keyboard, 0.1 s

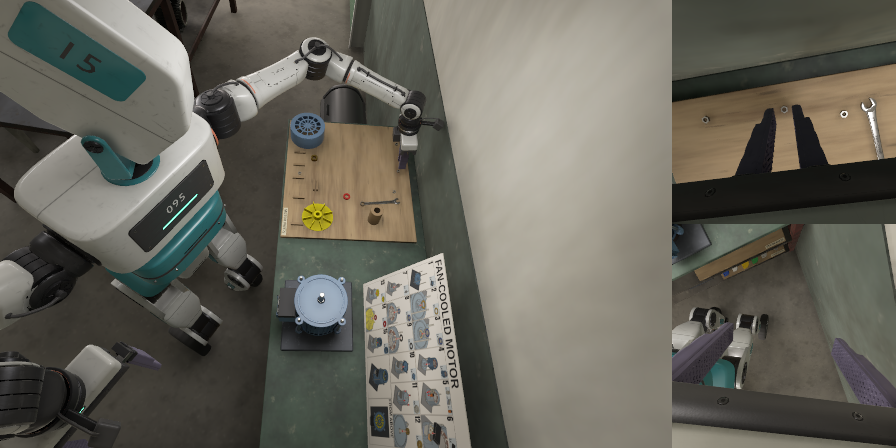R -285 662 7, 0 100 0, -52 0 -86, 128. L 320 950 753, 14 99 0, -3 0 -100, 22. Base. Camera 1019, 8 88 46, 100 -9 0

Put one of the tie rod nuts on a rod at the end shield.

L> f4
